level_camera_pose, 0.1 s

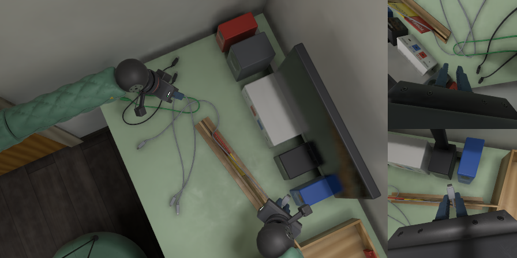R 271 1162 -35, 30 88 38, 78 1 -63, 15. L -32 1197 298, 54 84 -2, -69 46 56, 21. Base. Camera 2133, 2 99 16, 100 -2 0
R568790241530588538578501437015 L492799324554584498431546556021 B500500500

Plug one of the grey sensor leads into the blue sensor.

R573798240536587533566500425000 L491800334543590510425530559021
